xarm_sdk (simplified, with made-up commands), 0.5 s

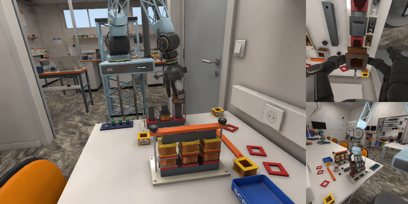R 454 321 159, 0 17 -99, -100 -3 -1, 50, tips 0 -39 165, 30 94 176, 0 35 165, -30 106 171. Camera 1231 133 430, -94 7 -34, 9 99 -6
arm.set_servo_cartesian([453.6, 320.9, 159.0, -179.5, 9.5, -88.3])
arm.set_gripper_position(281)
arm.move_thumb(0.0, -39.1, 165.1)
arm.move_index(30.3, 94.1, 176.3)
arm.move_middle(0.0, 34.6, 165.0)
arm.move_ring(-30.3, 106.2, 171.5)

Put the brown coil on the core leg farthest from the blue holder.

arm.set_servo_cartesian([453.8, 321.3, 130.5, -179.4, 9.5, -88.4])
arm.set_gripper_position(197)
arm.move_thumb(0.0, -28.2, 161.7)
arm.move_index(30.3, 94.2, 176.2)
arm.move_middle(0.0, 19.5, 159.6)
arm.move_ring(-30.3, 107.7, 170.8)
